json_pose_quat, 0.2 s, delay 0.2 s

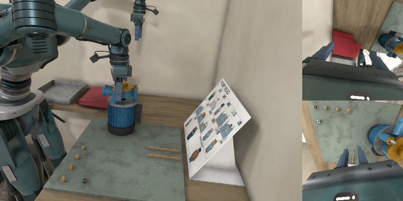R 440 -119 240, 0 -1 -100, -31 95 -1, 27. L 440 373 396, 0 0 -100, 0 -100 0, 110. Base. Camera 602 -899 553, -5 93 -38, 99 8 8
{"right": {"position": [0.440, -0.119, 0.240], "rotation": [0.001, -0.158, 0.987, -0.003], "gripper": 0.027}, "left": {"position": [0.440, 0.373, 0.396], "rotation": [0.000, 1.000, 0.000, 0.000], "gripper": 0.110}, "base": [0.000, 0.000, 0.000]}

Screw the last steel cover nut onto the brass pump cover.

{"right": {"position": [0.413, -0.216, 0.174], "rotation": [-0.004, -0.442, 0.897, -0.003]}}
